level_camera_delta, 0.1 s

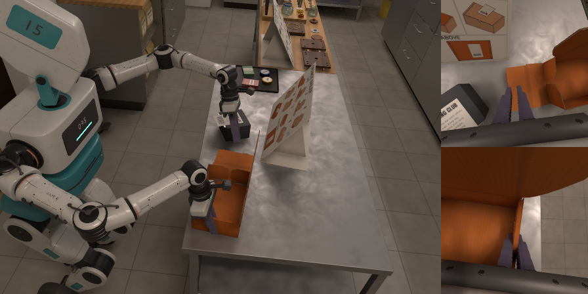R 28 1000 709, 26 96 -5, -21 0 -98, 9. L 110 926 1088, 21 94 -26, -21 -22 -95, 13. Base. Camera 1023, 3 67 74, 100 -5 0

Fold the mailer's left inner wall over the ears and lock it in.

R500502500500500500491 L507539529513500497500 B500500500
